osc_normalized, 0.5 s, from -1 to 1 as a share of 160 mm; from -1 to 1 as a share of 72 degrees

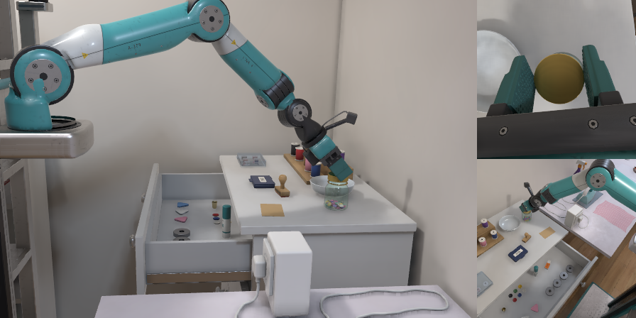R 892 55 920, 66 -3 -75, -5 -100 0, 50. Camera 506 -1083 1229, 11 97 -24, 99 -11 2

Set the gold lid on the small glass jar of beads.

[-0.309, -0.029, -0.003, -0.005, 0.001, 0.008, 0.15]
